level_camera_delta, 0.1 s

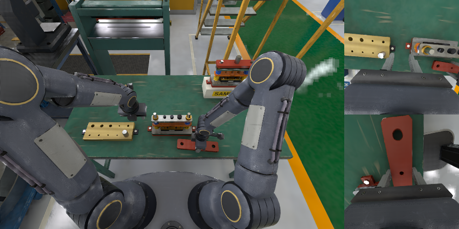R 140 752 301, 0 100 0, -9 0 -100, 56. L -167 595 382, 0 97 23, 100 0 0, 41. Base. Head 0 56. Camera 766, 0 83 56, 100 0 0

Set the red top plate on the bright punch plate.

R500499500500500500490 L455525487486500500500 B500500500
